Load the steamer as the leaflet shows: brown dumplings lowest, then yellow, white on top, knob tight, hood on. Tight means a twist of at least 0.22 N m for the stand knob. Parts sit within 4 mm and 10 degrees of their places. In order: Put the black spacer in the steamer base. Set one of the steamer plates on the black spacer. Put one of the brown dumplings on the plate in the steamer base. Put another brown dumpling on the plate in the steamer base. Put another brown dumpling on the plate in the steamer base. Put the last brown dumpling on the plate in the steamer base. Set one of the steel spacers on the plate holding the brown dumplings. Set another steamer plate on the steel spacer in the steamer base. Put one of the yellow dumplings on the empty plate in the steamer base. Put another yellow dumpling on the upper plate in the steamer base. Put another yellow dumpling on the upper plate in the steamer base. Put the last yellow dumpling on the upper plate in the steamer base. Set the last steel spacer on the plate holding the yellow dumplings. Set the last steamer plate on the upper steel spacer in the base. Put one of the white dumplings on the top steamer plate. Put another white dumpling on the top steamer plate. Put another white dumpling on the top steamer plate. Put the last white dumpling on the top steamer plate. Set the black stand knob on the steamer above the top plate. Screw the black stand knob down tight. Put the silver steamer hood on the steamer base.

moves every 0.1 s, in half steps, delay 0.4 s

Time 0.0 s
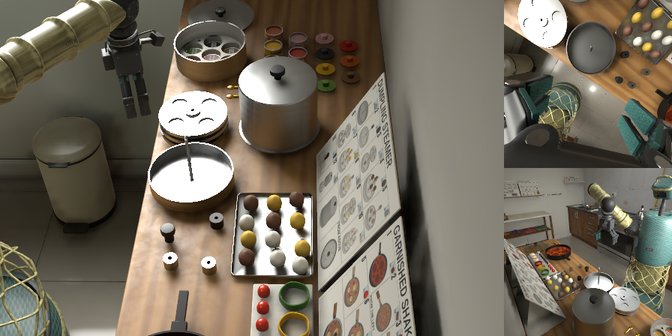C545 R430763572501600499525499403112e366693471

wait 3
Re502494500
Re504488500
R498502502e506484500
Re506484498
Re506482498
Re508478498
Re508476498
Re510474500
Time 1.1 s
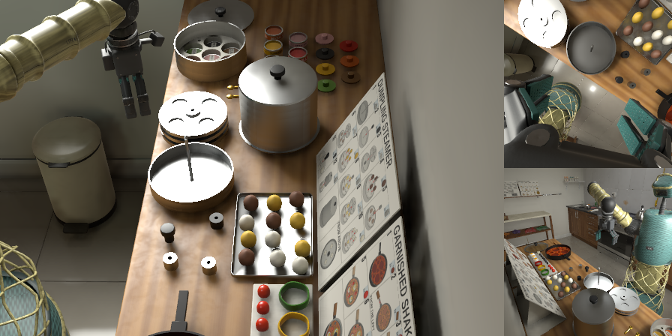C545 R430763572500600499525499403112e367691471

Re510472500
Re510470500
Re510472500
Re510472500
Re512472500
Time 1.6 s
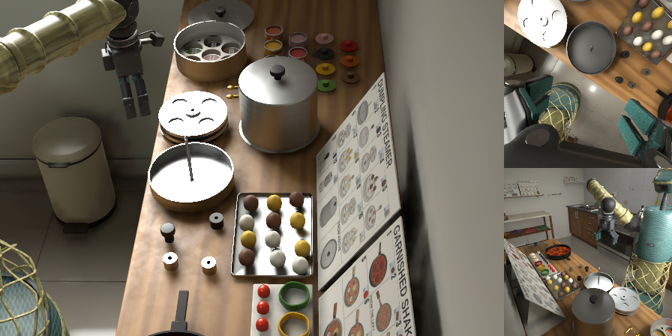C545 R430763572500600499525499403112e369685470

Re512470502
Re510470502
Re510472502
Re512472502
Re512470502
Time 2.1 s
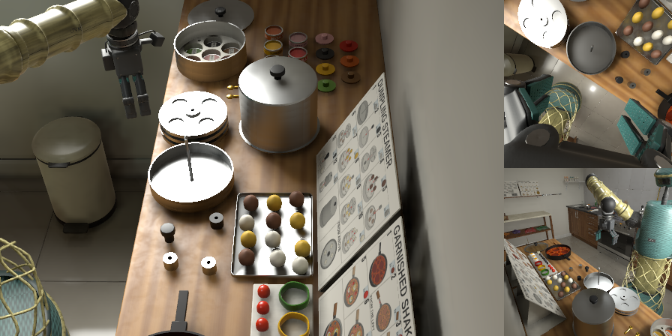C545 R431763572500600499525499403112e372677471

R498498500e512470502
Re512470504
Re514472504
Re514472504
Re514472504
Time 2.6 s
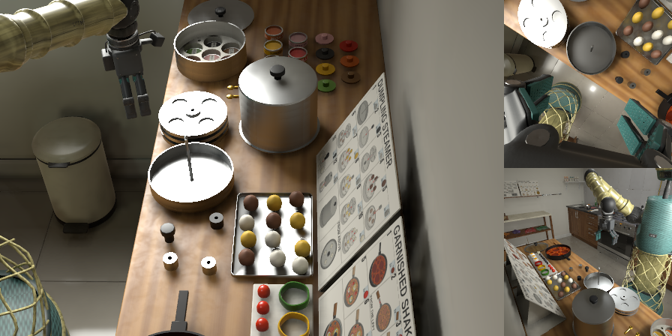C545 R431763572500600499525499403112e376669472

Re510476504
Re508482504
Re506486502
R500496502
Re502492502
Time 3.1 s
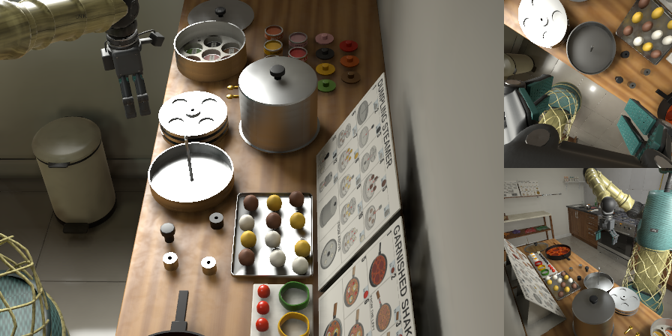C545 R430763572501600499525499403112e380661473

hold
hold
hold
R500498500
hold
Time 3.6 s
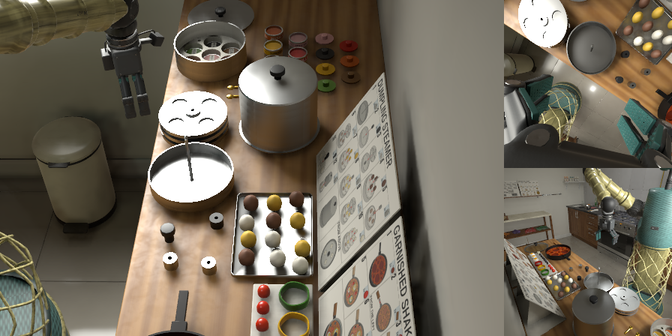C545 R430763572501600499525499403112e381657474

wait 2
R500502498500502502500
R500508492498504506500
R502514486496508510500e506496514
R503520480494510516500e509492522
R503526476493514520500e513494526
R503530470491518524500e515496530
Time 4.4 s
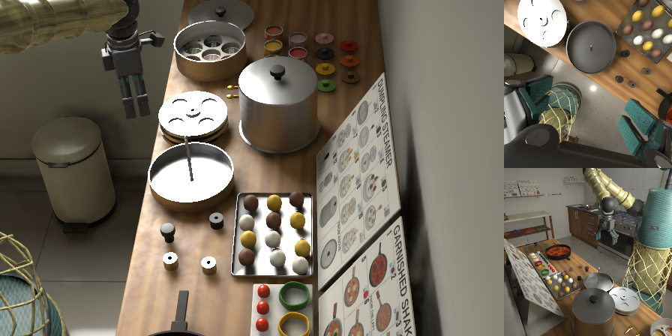C545 R430764572499600499524499403112e381657473

R505530466491520528500e515496534
R507528464491524530500e517496538
R509524464493526532500e519494542
R511522464495528532500e519494546
R515518466495530530500e519496550
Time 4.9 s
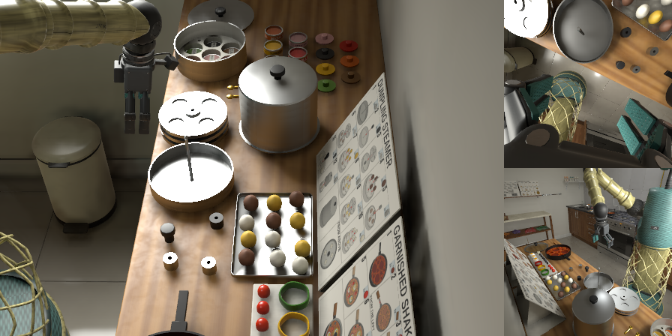C545 R431771565480598494511496401112e384656479

R523512467497532530500e519498552
R529506471499532528500e521500551
R535500475501532524500e519500552
R541494479505532520500e517500554
R548488483506532516500e517502552
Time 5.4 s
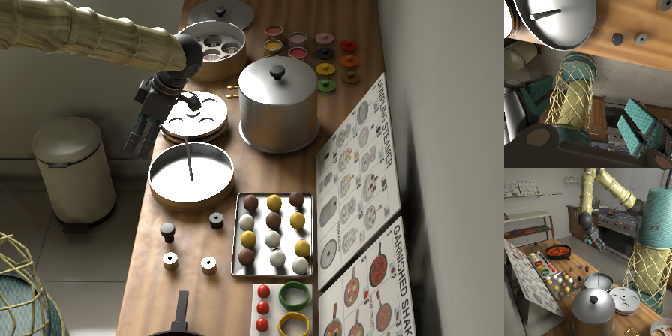C545 R435777555451587499486491401112e389655490

R552484487506530512500e515502550
R556480489508528508500e513502548
R556478491508524504500e511502544
R554476493508522500500e509502538
R550474495508518498500e507502536
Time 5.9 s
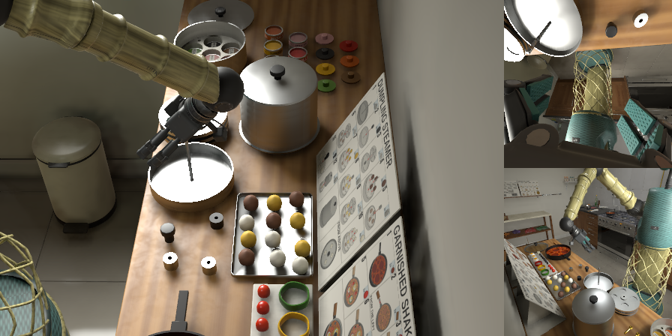C545 R446775548437575520458489410112e394655504

R544474497508514498500e507502532
R536478499508512498500e507502526
R530482499506510498500e505502520
R520486499504506498500e502502512
R510492500502504498500e500500506
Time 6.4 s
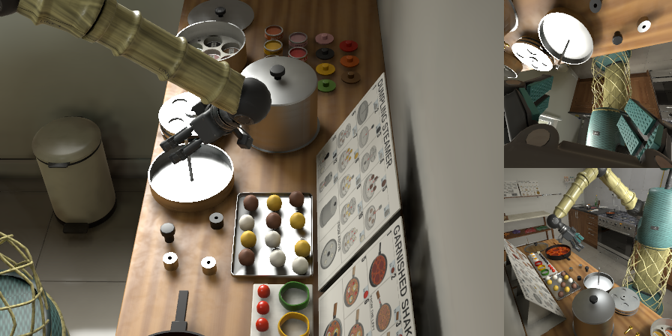C545 R461769546442571539440495420112e397656516

R504496502
hold
hold
hold
hold
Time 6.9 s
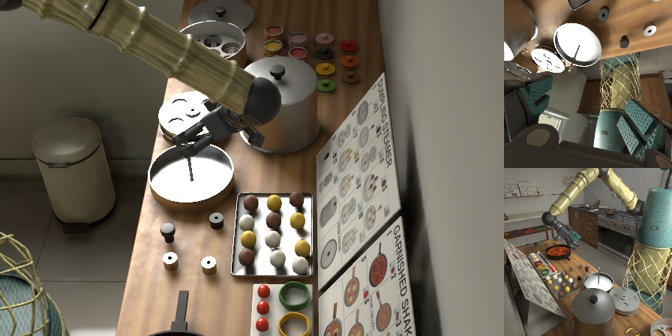C545 R468765546446571546435500424112e399657521

hold
hold
R498498502
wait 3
R500526500500500500460
R502554500500500500460
R504576502500500500460
R504590502500500498467
R504598500
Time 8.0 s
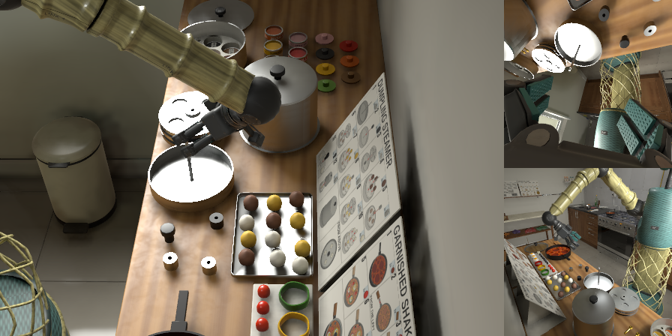C545 R467765546446571546435500424112e399657521

R504598500
R504600500500500500500
R504600502
R504596502
R504588502e526564509
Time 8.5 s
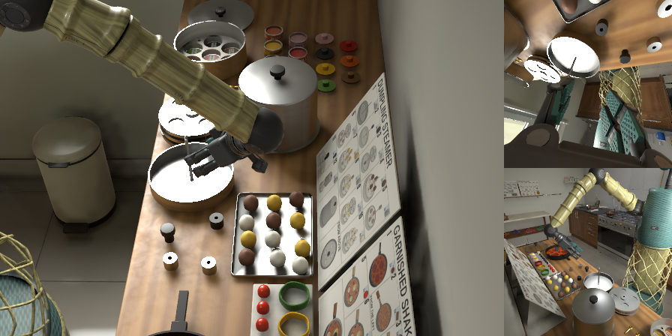C545 R469786546446571546435500424057e406669521

R502572500
R502552502
R500526502
R498506500
R498498500
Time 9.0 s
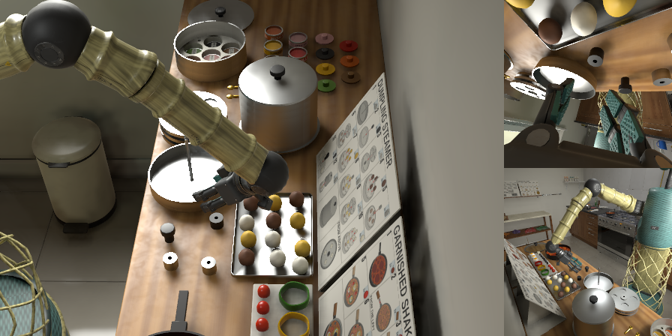C545 R470815546446570546436500424057e416691522

hold
hold
hold
R496516508
R492530512
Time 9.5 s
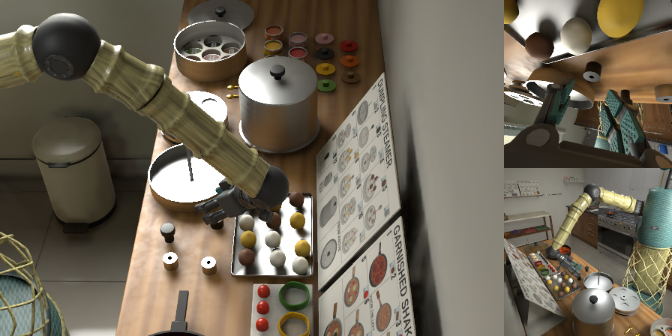C545 R470821546446571546435500424057e417694522

R492534510
R498532504
R500528500
R498524498
R498514500
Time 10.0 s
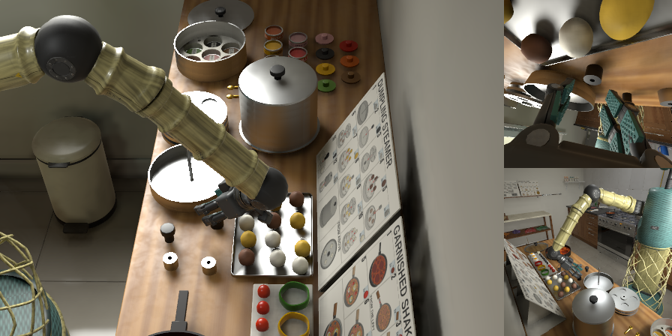C545 R469824547446571546435500424057e418696523

hold
hold
R498498500498500500460
R500498500500500500460
R500498502500500500460
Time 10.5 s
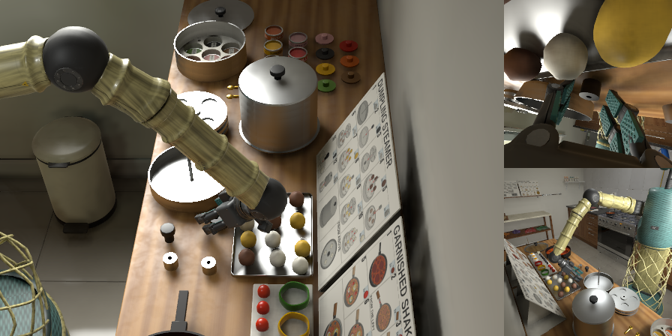C545 R469831548446570546435500424057e419701523

R498500502500500500460
R498500502500500500490
R498500500500500500490
R500500500500500500490
hold
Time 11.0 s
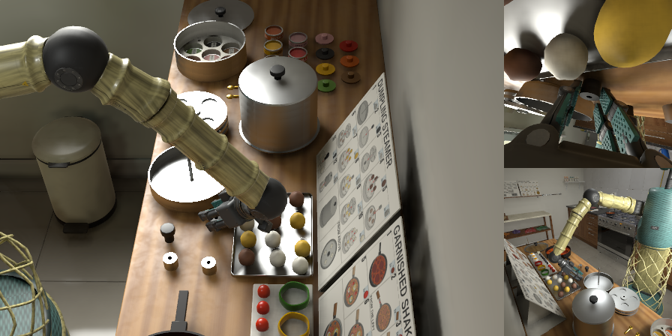C545 R469831548446571546435500424031e419701523

R500496500
R498476502
R498458502
R500466500
hold
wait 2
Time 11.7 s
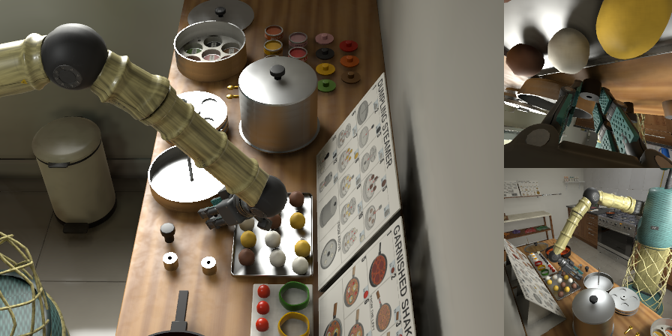C545 R469828548446571546435500424031e419699523

hold
R498496502
R498496502
R498496502
hold
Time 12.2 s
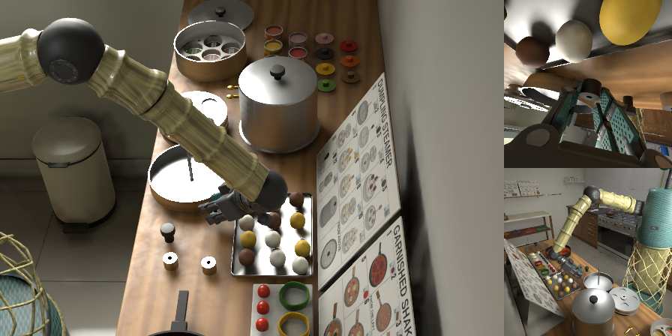C545 R469825548446570546435500424031e418696523

R500498502
hold
hold
R496478512500504500500
R493452526500506500500
R489428538498508500500
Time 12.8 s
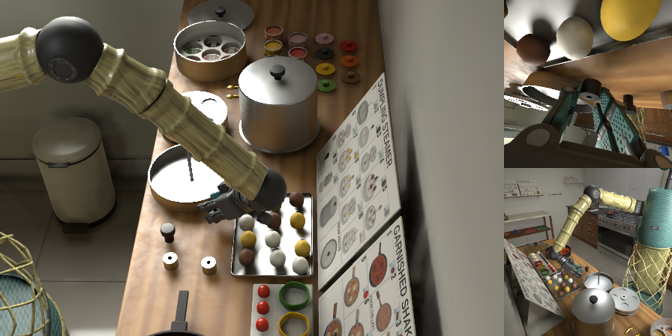C545 R469825548446571546435500424031e418696523

R487416546500510500500e472426519
R487410548500510500500
R487410548500510500500
R489412546500512500500
R489418542502510502500
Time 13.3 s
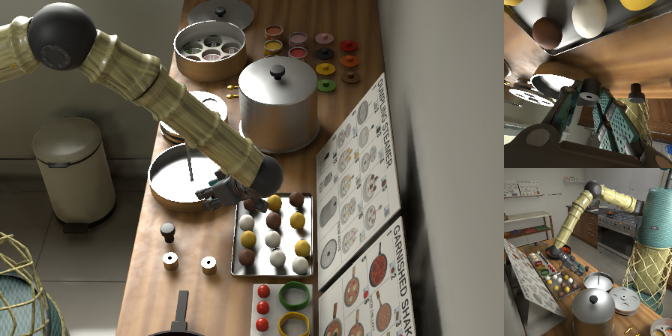C545 R468816553448571548432500427031e415687524

R491432536502508502500
R495452528500506500500
R498474514
hold
hold
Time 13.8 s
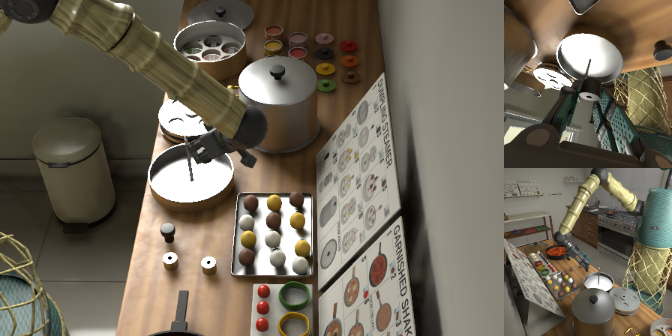C545 R465792566454571553425500434031e405666528

hold
hold
hold
R498500502
R500502500
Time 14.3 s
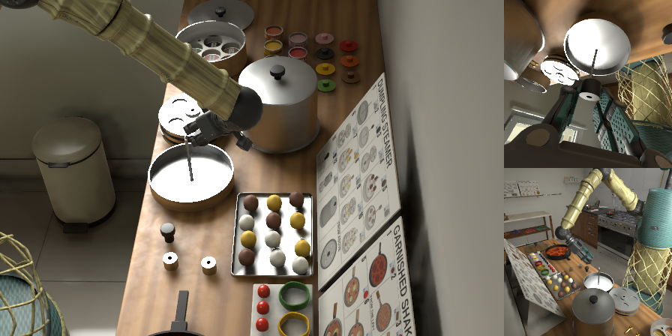C545 R464785569455571554423500436031e402661529

hold
hold
hold
R481504523
R463510543
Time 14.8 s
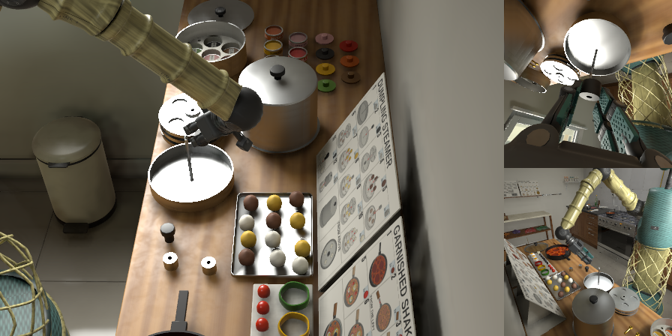C545 R464785569455571554423500436031e402662529

R453510551
R455510551
R469514537
R484520516500500502500
R494522504e508512510
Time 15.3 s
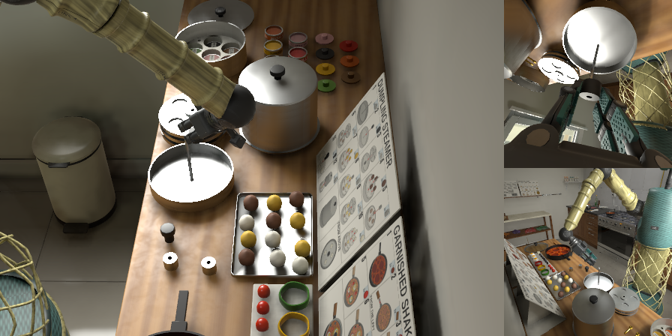C545 R459787575455571554423500436031e401660531

R498520502
R500510502
hold
R500508502
hold
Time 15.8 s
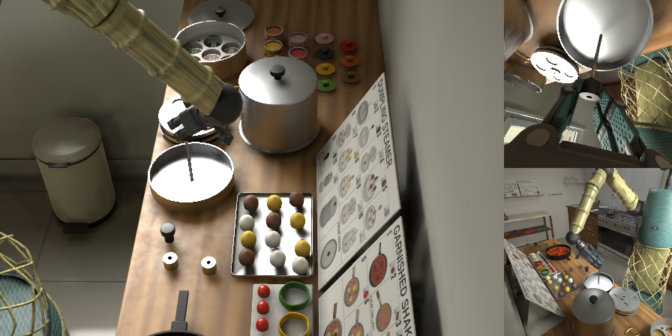C545 R453792581455571554423500436031e401660535

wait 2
R502506502
R502506504
R500506504
R496506504
hold
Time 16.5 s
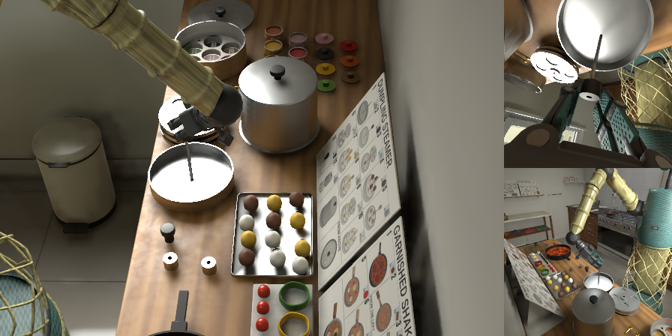C545 R453792581455571554423500436031e402660535

R496506502
hold
hold
hold
R496506500
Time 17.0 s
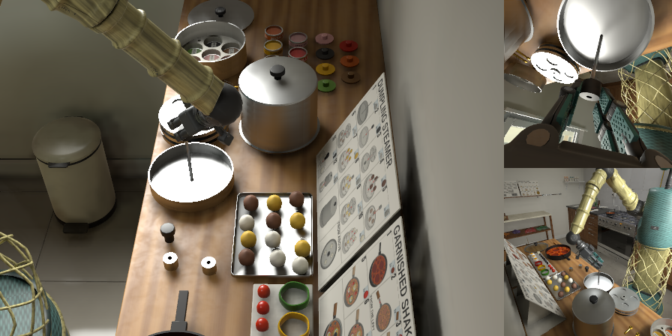C545 R453792582455571554423500436031e401660535

R496506498
R498506498
R500506498
hold
R502506498
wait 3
R502506498
R502506500
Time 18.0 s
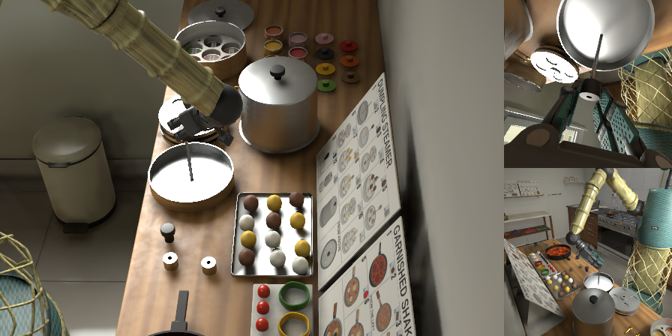C545 R453792582455570555423500436031e402661535

hold
R502506502
R502506504
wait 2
R500506504
hold
R498506504
R496506504
R494506502
hold
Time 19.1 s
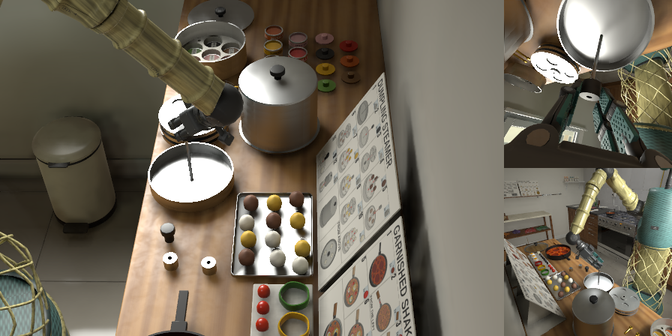C545 R453792582455571554423500436031e402661535

hold
R496506500
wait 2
R496506500
hold
R496506498
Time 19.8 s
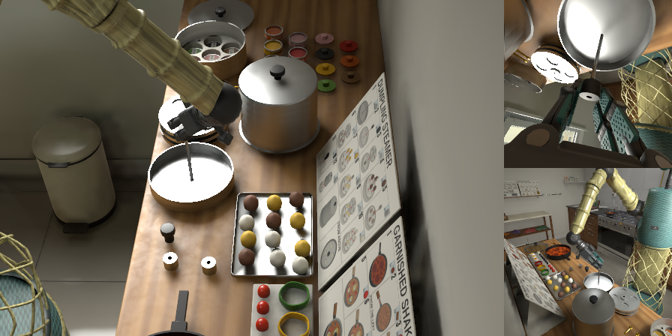C545 R453792582455571555423500436031e401660535

R496506496
R498506496
R500506496
R500506496
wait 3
R502506496
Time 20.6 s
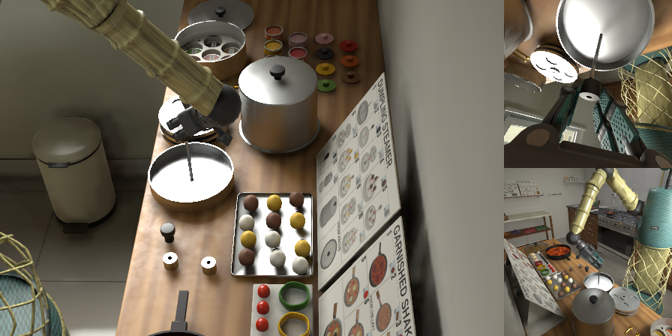C545 R452792581455570555423500436031e401660534

hold
R504506498
hold
R504506500
R504506500
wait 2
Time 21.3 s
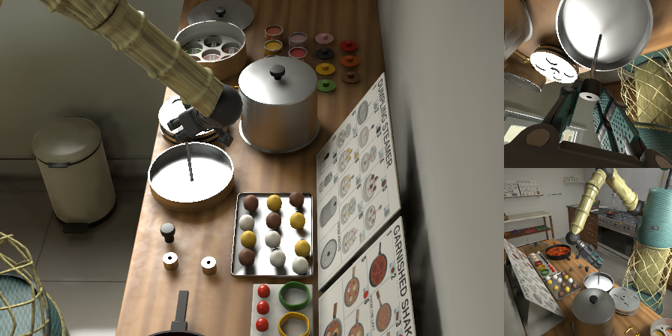C545 R453792581454570555423500436031e402660534

hold
R504506502
hold
R504506504
R502506504
R500506506
hold
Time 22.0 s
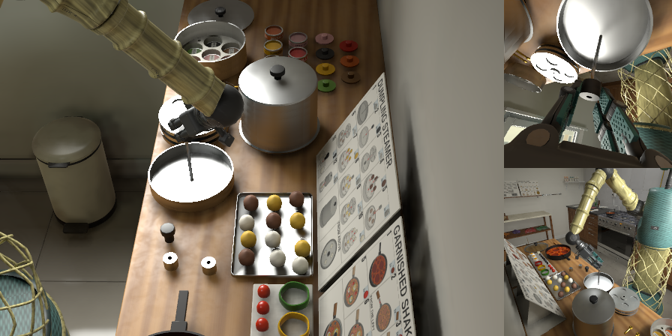C545 R453792581454570554423500436031e402661534

hold
hold
R500506504
hold
R498506506
hold
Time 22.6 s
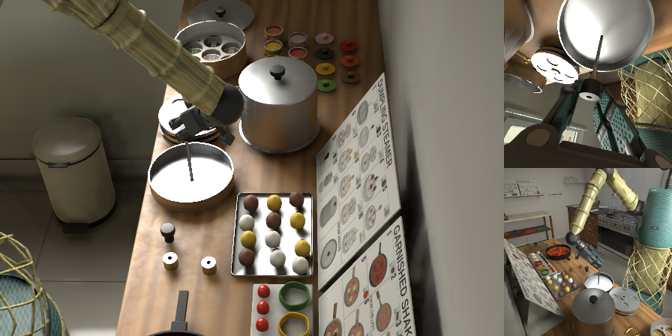C545 R454792582455571554423500436031e402661535

R496506504
R496506504
R496506504
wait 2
R496506504
hold
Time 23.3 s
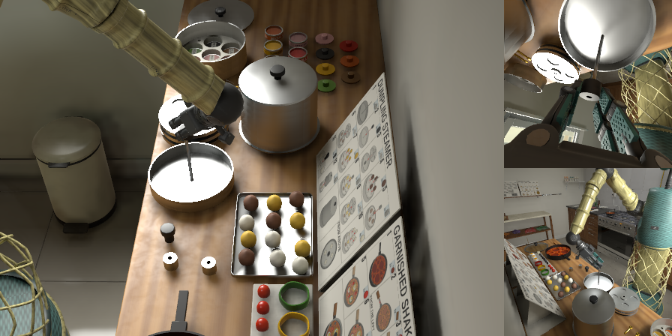C545 R453792582455571554423500436031e402660535

R494506502
hold
R494506500
R494506498
R494506498
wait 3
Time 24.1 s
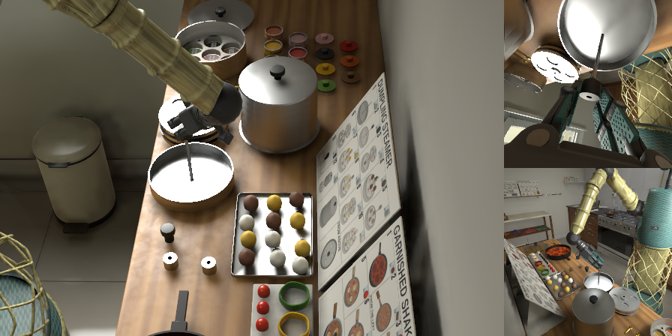C545 R453792583455571554423500436031e401660535

R500502498
R502504498
hold
hold
hold
R500512498
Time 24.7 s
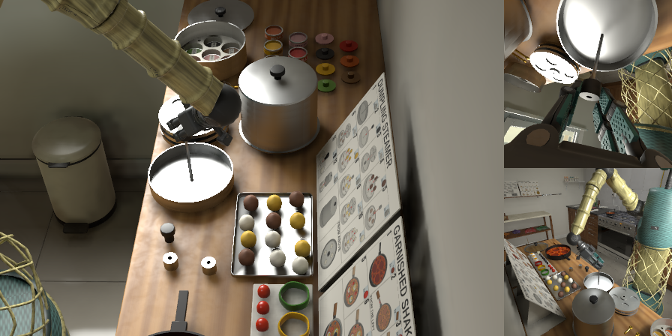C545 R452793582455571555423500436031e402660535

R500522498
R502518498
hold
hold
R502508502
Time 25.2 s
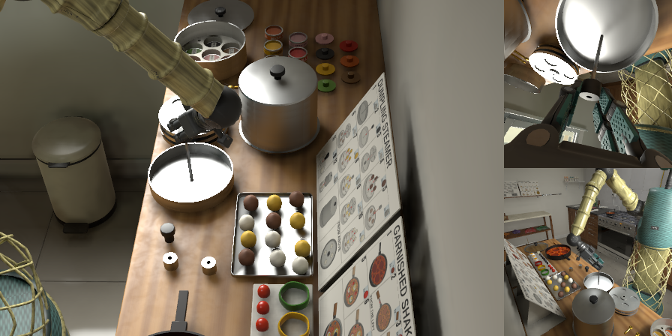C545 R452795583455571555423500436031e402662535

R500506504
R500504504
R498504504
R496504502
R496504500
hold
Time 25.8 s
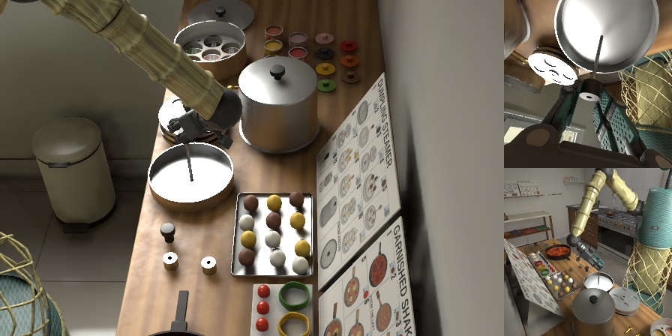C545 R452795583455570554423500436031e403662535

hold
R498502500
R500506500
hold
R500502502
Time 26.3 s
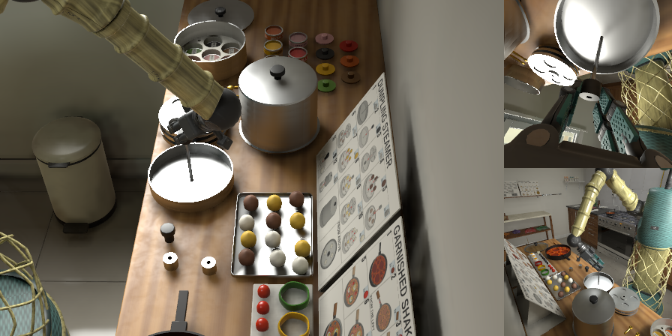C545 R452796583455571554423500436031e403662535

hold
hold
R500526500
R500556500
R500572500
R500576500e528552507
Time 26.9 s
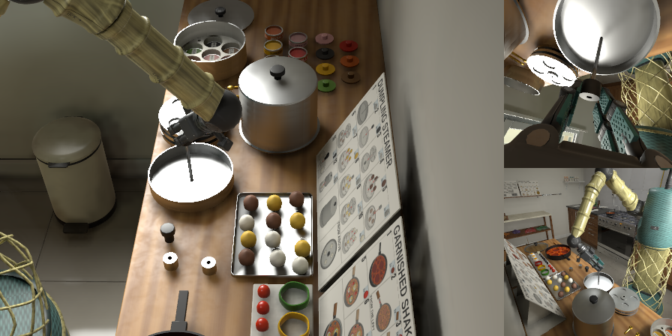C545 R452797583455571554423500436031e403663535

R498576500e528556507
R498574500e524554503
R500564500
R500554498
R500538500
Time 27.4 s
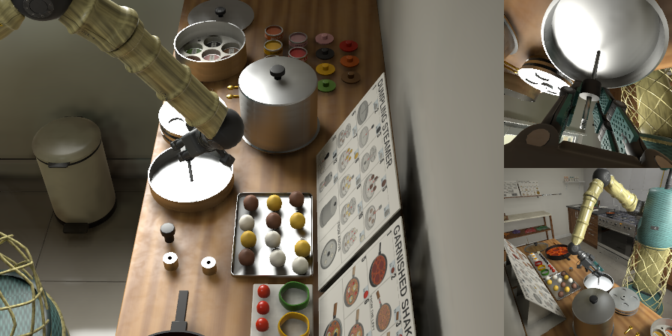C545 R452811583454570554423500436031e409673536

R498524500
R498510500
hold
hold
R500498500500500500515
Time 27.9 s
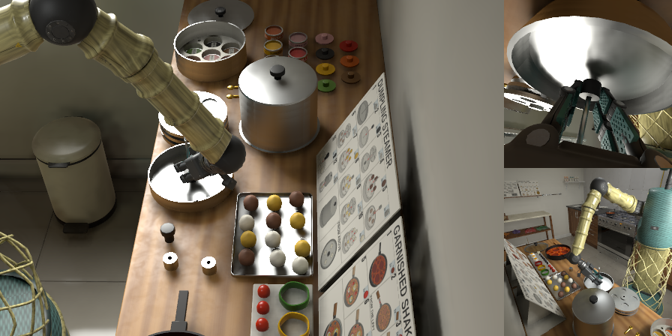C545 R452828583454570555423500436031e415686536

hold
hold
hold
R498496502
R498472502
